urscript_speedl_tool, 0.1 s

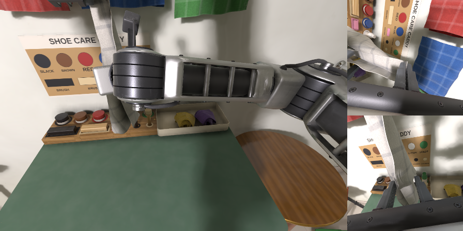R -121 167 376, -37 38 85, 92 0 40, 42. L -168 10 395, -11 50 86, -6 -87 49, 2. Base. Head -10 37. Camera 1265, 0 60 80, 100 0 0

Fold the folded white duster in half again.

speedl(in_tool([-0.002, -0.002, -0.002, 0.00, 0.00, 0.00]), a=5) # right
rq_move(174) # right
speedl(in_tool([0.000, 0.000, 0.000, 0.00, 0.00, 0.00]), a=5) # left
rq_move(248) # left
set_base([0.000, 0.000, 0.00])
set_head([0.00, 0.00])
